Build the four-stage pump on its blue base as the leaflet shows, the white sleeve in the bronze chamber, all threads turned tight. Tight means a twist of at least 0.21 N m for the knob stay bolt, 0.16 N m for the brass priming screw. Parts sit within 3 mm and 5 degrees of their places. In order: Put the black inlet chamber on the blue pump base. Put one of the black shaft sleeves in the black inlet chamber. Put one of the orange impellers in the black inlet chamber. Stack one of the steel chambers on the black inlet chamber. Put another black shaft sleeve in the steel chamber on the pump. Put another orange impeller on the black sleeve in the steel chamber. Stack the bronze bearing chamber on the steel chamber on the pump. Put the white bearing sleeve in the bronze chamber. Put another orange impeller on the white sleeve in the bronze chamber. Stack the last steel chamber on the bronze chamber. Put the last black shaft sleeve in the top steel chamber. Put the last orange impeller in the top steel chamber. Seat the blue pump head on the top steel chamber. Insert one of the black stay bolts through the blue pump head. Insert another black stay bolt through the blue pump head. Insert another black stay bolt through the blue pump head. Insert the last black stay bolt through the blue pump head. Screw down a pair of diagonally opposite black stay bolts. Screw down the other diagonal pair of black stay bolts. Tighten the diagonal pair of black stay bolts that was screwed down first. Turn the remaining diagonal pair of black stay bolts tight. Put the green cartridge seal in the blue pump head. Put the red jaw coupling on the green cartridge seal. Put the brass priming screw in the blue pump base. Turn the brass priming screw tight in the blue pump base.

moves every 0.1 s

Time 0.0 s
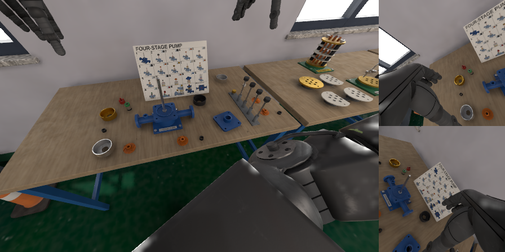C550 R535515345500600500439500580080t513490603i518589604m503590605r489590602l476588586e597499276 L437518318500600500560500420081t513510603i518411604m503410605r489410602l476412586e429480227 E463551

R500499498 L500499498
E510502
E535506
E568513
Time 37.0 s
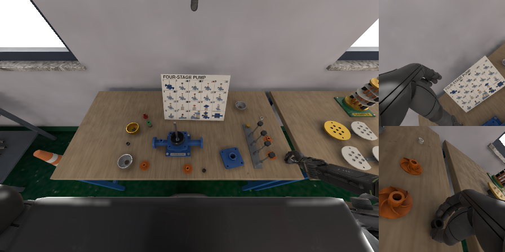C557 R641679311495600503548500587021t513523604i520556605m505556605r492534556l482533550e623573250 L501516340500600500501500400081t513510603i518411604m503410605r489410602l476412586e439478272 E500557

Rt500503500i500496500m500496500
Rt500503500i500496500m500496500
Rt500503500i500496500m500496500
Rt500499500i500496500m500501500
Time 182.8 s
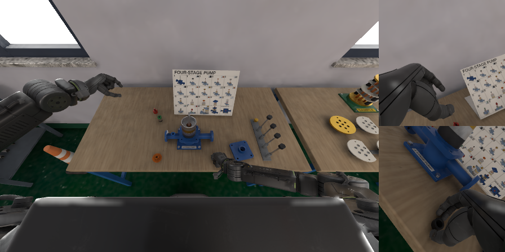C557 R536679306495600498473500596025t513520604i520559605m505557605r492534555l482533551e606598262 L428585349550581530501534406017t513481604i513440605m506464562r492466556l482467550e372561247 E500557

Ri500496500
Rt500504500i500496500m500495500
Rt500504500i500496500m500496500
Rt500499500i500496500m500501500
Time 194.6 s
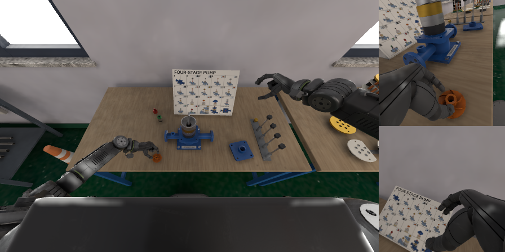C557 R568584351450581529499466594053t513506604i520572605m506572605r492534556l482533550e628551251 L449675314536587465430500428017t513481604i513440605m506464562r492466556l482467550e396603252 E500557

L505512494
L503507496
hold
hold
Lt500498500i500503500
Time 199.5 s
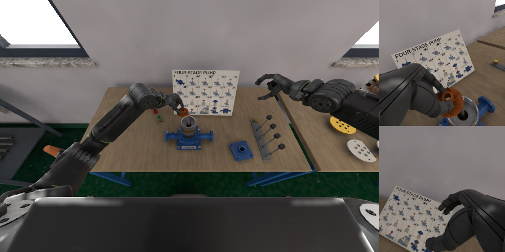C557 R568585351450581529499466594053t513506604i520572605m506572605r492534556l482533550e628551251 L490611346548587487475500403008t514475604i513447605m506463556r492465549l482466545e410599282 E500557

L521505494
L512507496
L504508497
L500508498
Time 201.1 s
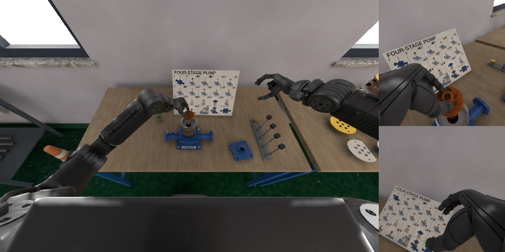C557 R568585351450581529499466594053t513506604i520572605m506572605r492534556l482533550e628551251 L496615345549586487475500403007t513475604i513447605m506463556r492465549l482466545e413602281 E500557

L499511499
L499523499
L499535499
L498538499t501495498i501507498l501500500
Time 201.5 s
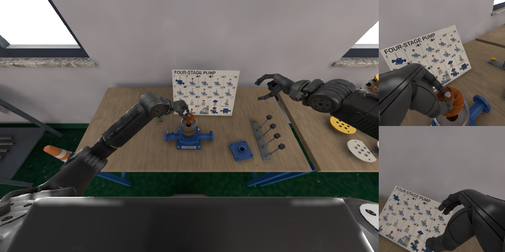C557 R568585351450581529499466594053t513506604i520572605m506572605r492534556l482533550e628551251 L496621345549586487475500403007t513475604i513447605m506463556r492465549l482466545e414603279 E500557

L498534498t501493498i501508498
L499526498t501492498i501509498m500499499r500499499l500500499
L499518498t501492498i502510497m500499498r500499498l500499499
L499513499t501491498i502511497
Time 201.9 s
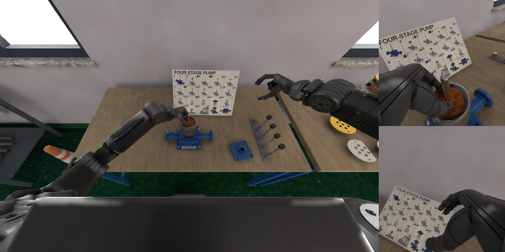C557 R568585351450581529499466594053t513506604i520572605m506572605r492534556l482533550e628551251 L496630345549586487475500403006t513473604i513447605m506463555r492464549l482466544e414606276 E500557

Lt500495499i501508498l500499499
Lt500496499i500506498
Lt500497499i500505498m499500501r500500501l500501500
Li501505499l501501501
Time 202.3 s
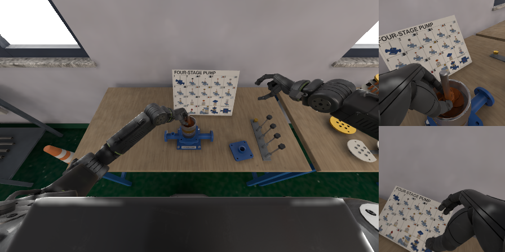C557 R568585351450581529499466594053t513506604i520572605m506572605r492534556l482533550e628551251 L496632345549586487475500403007t513474604i513447605m506462554r492464548l481465543e415606275 E500557

Lm500501502r500501502
Ll501500501
R500506496499502499500 Lt500498500i500503499
R501517492497504498500 Lt501500500i500500499m500499499r500499499l499500499
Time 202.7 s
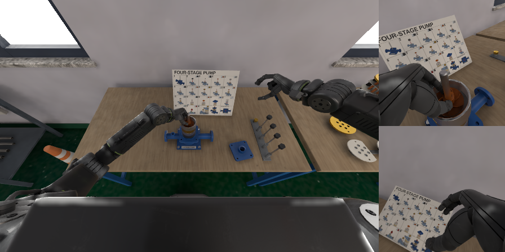C557 R568585350450582529499466594053t513506604i520572605m506572605r492534556l482533550e628551251 L496632345549586487475500403006t513474604i513447606m506463556r492465550l482466545e415606275 E500557

R503532487495508497500 L499498499t500501500i500499500
R504545481492511496500 L499497499t500502500i500498500
R506555478491513496500 L499491499t500503500i500498500
R506560476490514495500 L498482499i500498500
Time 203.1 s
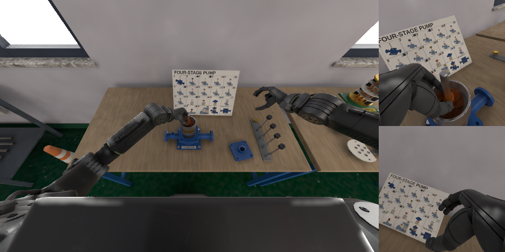C557 R570599346456585528508473596053t513506604i520572605m506572605r492534556l482533550e628552250 L496632345549586487475500403010t513476604i513445605m506462554r492464548l481466543e414606276 E500557

R507563475490515495500 L495471500t500502500i500498500m500500502r500500501l501500501
R507564475489515494500 L489464501i500498500m500499503l501500503
R507565475489515494500 L479459503501499500500t500505500i500495500m500501506r500502503l501501503
R507565475489515494500 L467456504503498500500t500508500i500493500r500501503l501502503
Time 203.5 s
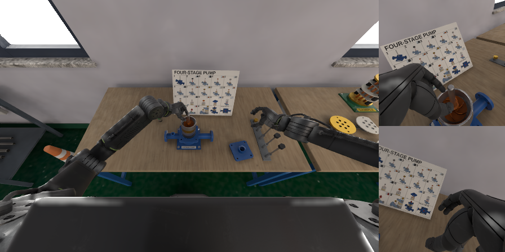C557 R573620338466591524523484596053t513506604i520572605m506572605r492534556l482533550e627557250 L493621346549586488476500403014t513479604i513442605m506462557r492464550l482466546e412603278 E500557

R507564474489516494500e494527510 L454457504505497499500l500501504
R507564474489516494500e493528511 L445461503507495499500i500496500m500500503r500500502
R507563475490515494500 L439466501509494499500
R507561476490514495500 L437468501510493499500r500500502e455475472
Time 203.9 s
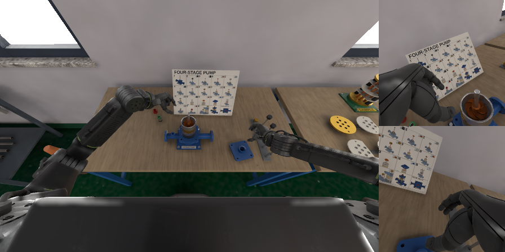C557 R577642330475595517540494592053t513506604i520572605m506572605r492534556l482533550e625566253 L476608347550587497481507402023t513485604i513436605m506463562r492465553l482467549e400596274 E500557

R506554478491513495500 L436469501510493498500
R505544482492511496500 L437470501510493498500
R503530488495508497500 L437470500510492498500r500501501
R502516493497504498500 L437470500510492499500
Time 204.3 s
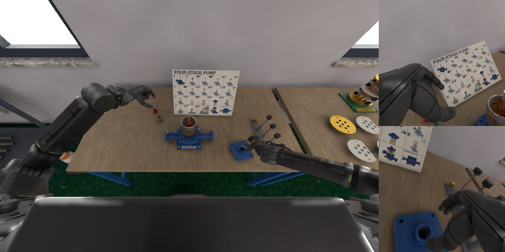C557 R579659323481598511551500586053t513506604i520572605m506572605r492534556l482533550e622575256 L455598348551585511490519402024t513486604i513436605m506463563r492465554l482467550e386587263 E500557

L439470500510492499500
L441471501510493499500r500500501
R500500499 L448474501509494499500
L458479501507495499500
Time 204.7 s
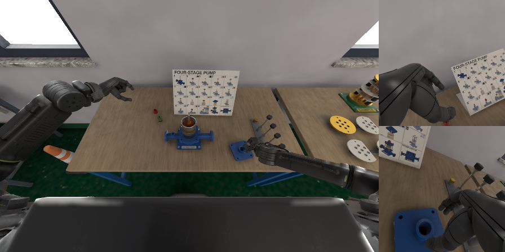C557 R579660323482598511552500585053t513506604i520572605m506572605r492534556l482533550e622576256 L436588349551582525498530405024t513486604i513436605m506463563r492466555l482467550e376574252 E500557

L471485500505496500500
hold
hold
L499499499500500500500
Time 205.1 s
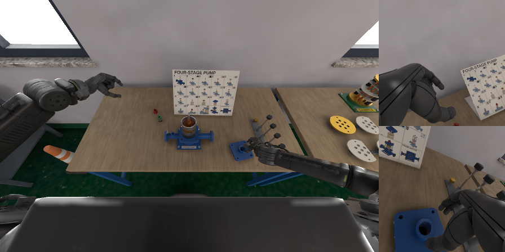C557 R579660323482598511552500585053t513506604i520572605m506572605r492534556l482533550e622576256 L428584349550581531501534406024t513486604i513436605m506463563r492466556l482467550e374568248 E500557

hold
hold
hold
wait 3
R501500500 L501500499
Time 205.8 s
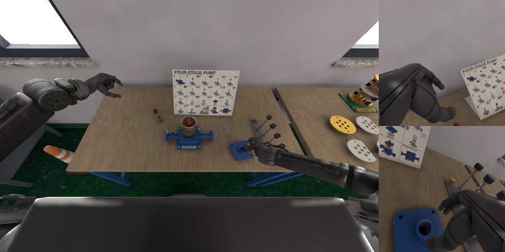C557 R579660323482598511552500585053t513506604i520572605m506572605r492534556l482533550e622576256 L428584349550581530501534406024t513486604i513436605m506463563r492466556l482467550e374568248 E500557

hold
L501499498
L501499498
hold
hold
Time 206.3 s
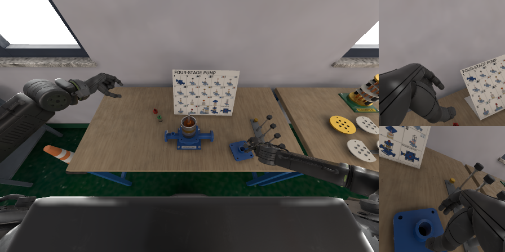C557 R579660323482598511552500585053t513506604i520572605m506572605r492534556l482533550e622576256 L429584349550581530501534406024t513486604i513436605m506463563r492466556l482467550e374568248 E500557

R499511500
R497523502
R495532503
R495533503
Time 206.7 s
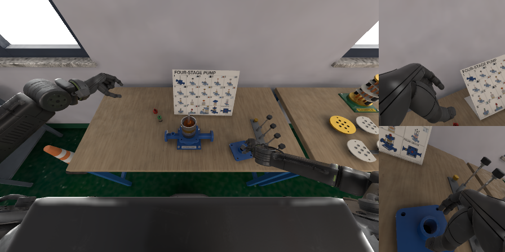C557 R578668324482598510552500585053t513506604i520572605m506572605r492534556l482533550e620580257 L429584349550581530501534406024t513486604i513436605m506463563r492466556l482467550e374568248 E500557

R496528502
R497521501
R498512500
hold
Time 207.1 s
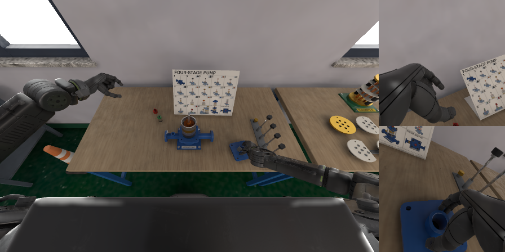C557 R577675325482598510552500585053t513506604i520572605m506572605r492534556l482533550e616586258 L429584349550581530501534406024t513486604i513436605m506463563r492466556l482467550e374568248 E500557

hold
Rt500503500i500497500m500497500
Rt500506500i500495500m500495500
Ri500495500
Rt500505500i500495500m500495500
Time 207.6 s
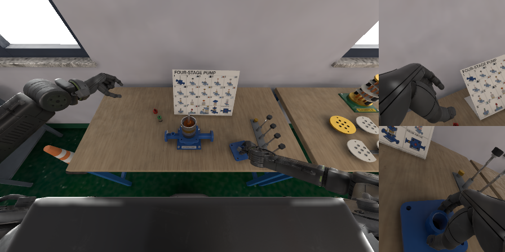C557 R577675325482598511552500585044t513511604i520567605m506568605r492534556l482533550e616586258 L429584349550581530501534406024t513486604i513436605m506463563r492466556l482467550e374568248 E500557

Rt500504500i500495500m500495500
Rt500504500i500495500m500495500
Rt500504500i500498500m500498500
Rt500499500i500500501m499500500
Rt501513497i499494499m500494498r500500499l500500499
Rt502527492i499486497m499486496r500500497l501500498
Rt503537486i498480494m500481493
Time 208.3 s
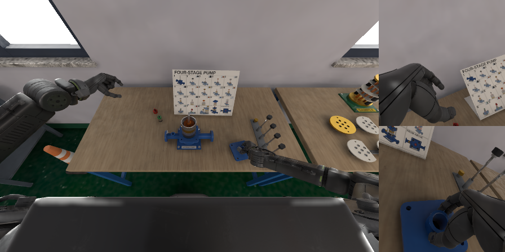C557 R577675325482598511552500585034t513516604i520563605m505564605r492534554l482533549e616586258 L429584349550581530501534406024t513486604i513436605m506463563r492466556l482467550e374568248 E500557

Ri498481495l501500498
Rt504536486i497480495m500481494r500500498l500500498
Rr500500498
Rr500500498l500500498
Rr500500498
hold
R500494499i498480494r500500498l500501498
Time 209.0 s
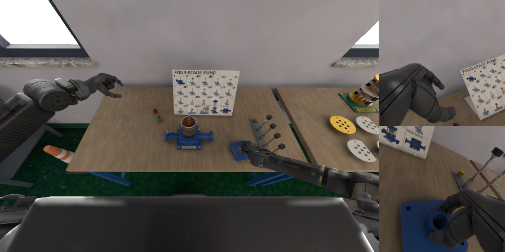C557 R577675325482598511552500585033t513517604i520563605m505563605r492534550l482533545e616586258 L429584349550581530501534406024t513486604i513436605m506463563r492466556l482467550e374568248 E500557

R500483499
R496470502501498500500e509483502
R489458507501493500500r500501498l500501499
R480455511501488500500
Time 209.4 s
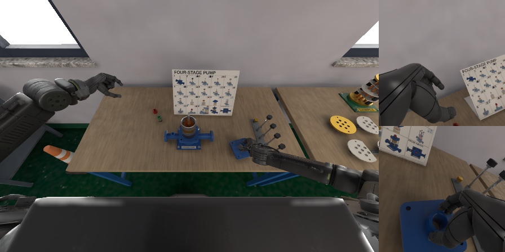C557 R575666326482598510549500587033t513516604i521562605m505563605r492534548l482534543e618582258 L429584349550581530501534406024t513486604i513436605m506463563r492466556l482467550e373568247 E500557

R473453516500483500500
R468456520500479500500
R465459523500477500500
R463462523500477500500t504537485r500501500
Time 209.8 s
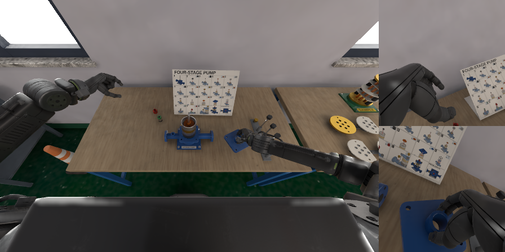C557 R565653332481598505527500596033t513516604i521562605m505563605r492534548l482535543e619577262 L429584349550581530501534406024t513486604i513436605m506463563r492466556l482467550e373568247 E500557

R463462523501477501500
R463462523501477501500
R463462523501477501500e492490527
R463462523500476500500r499501499
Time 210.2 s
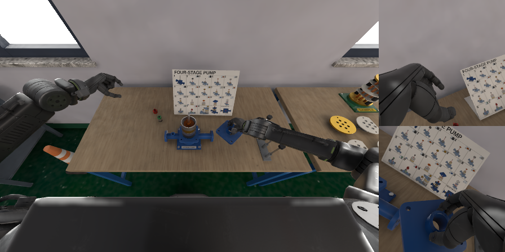C557 R552642340479598500501500600033t512516604i521562605m505563605r492535548l482535543e617575269 L429584349550581530501534406024t513486604i513436605m506463563r492466556l482467550e373568247 E500557

R464462523500477500500
R464462523500477500500
R464462523500477501500
R464461523501477501500
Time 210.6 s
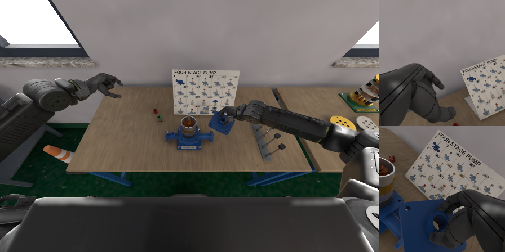C557 R540630348480598494474501597033t512516604i521562605m505563605r491536547l482535543e613572279 L429584349550581530501534406024t513486604i513436605m506463563r492466556l482467550e373568247 E500557

R463461523501477501500
R463461522501477500500
R463461522500477500500
R464462522500477500500t506537485m500481493e471485535
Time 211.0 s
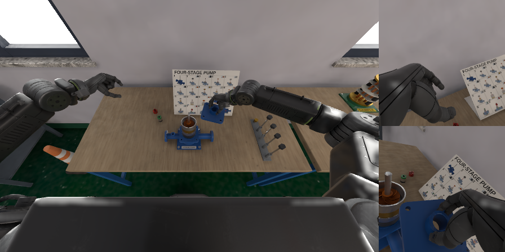C557 R528619355482598489450501586033t512516604i521562605m505563605r491536547l482535543e606568290 L429584349550581530501534406024t513486604i513436605m506463563r492466556l482467550e374568247 E500557

R464462522501477500500e469487533
R467465520501479501500e469488530
R473470516501483501500e472490525
R481478511501488501500e479493517
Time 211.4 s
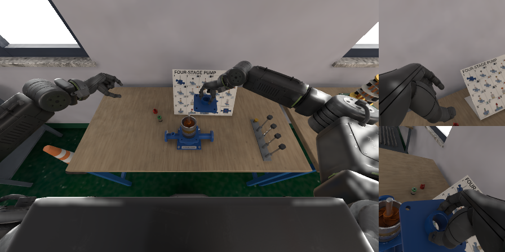C557 R517609362485598485431500572033t513516604i521562605m505563605r491536547l482535543e596564300 L429584349550581530501534406024t513486604i513436605m506463563r492466556l482467550e374568247 E500557

R490485505e487496510
Re493499505
hold
R501497498500500500500
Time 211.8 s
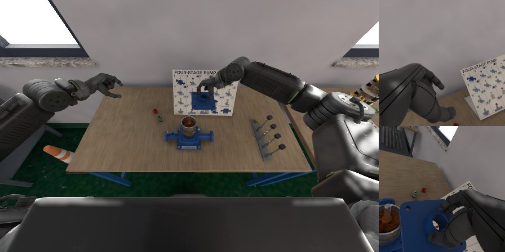C557 R515607363485598485428500570033t513516604i521562605m505563605r491536547l482535543e593563302 L429584349550581530501534406024t513486604i513436605m506463563r492466556l482467550e374568247 E500557

R501497498
L500499498
R499496497
R493497491
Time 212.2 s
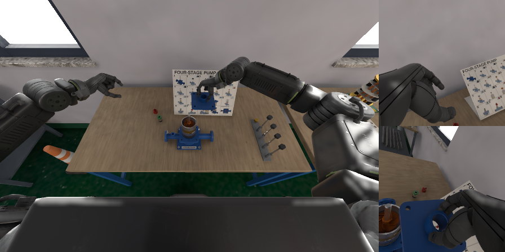C557 R515607363485598485428500570033t513516604i521562605m505563605r491536547l482535543e593563302 L429585349550581530501534406024t513486604i513436605m506463563r492466556l482467550e374568247 E500557

R486497482501500499500
R479497475501501498500
R474497470501501497500
R472497469501501497500
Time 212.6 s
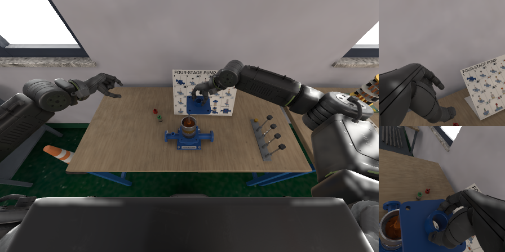C557 R508608355488598486429501570033t513516604i521562605m505563605r491536547l482535543e593563302 L429584349550581530501534406024t513486604i513436605m506463563r492466556l482467550e374568247 E500557

R472498469501501498500e491499506
R474498470501501498500e491499506
R477499473501500498500e490500506
R483503479t506537485i496480494e491502505
